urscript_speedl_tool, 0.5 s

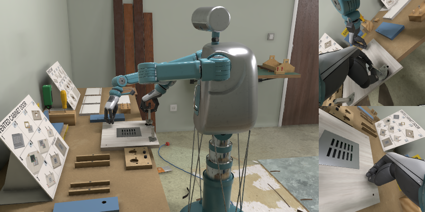R -248 552 1522, 0 100 0, -44 1 -90, 0, tips 9 41 123, 20 48 125, 3 51 126. L -52 515 1558, 0 100 0, 99 0 12, 2, tips 18 -33 107, 18 -57 109, 6 -45 63. Base. Camera 602, 0 29 96, 100 -1 0

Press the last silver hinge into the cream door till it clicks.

speedl(in_tool([0.000, 0.000, 0.003, 0.00, 0.00, 0.00]), a=5) # right
rq_move(254) # right
set_thumb([0.000, 0.000, 0.000]) # right
set_index([0.000, 0.000, 0.000]) # right
set_middle([0.000, 0.000, 0.000]) # right
speedl(in_tool([0.002, -0.005, 0.002, 0.01, 0.02, 0.01]), a=5) # left
rq_move(255) # left
set_thumb([0.000, 0.000, 0.000]) # left
set_index([0.000, 0.000, 0.000]) # left
set_middle([0.000, 0.000, 0.000]) # left
set_base([0.000, 0.000, 0.000])
